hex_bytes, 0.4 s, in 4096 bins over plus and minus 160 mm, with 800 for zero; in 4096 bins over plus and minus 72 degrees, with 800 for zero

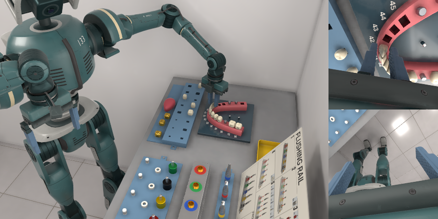R -295 553 606, 0 100 0, -67 0 -75, 110. L 196 855 1139, 0 100 0, 72 0 -69, 22. Base. Camera 923, -2 62 79, 100 3 0

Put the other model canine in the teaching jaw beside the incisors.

8008008008008008000009C755469F80A870703B97800800800
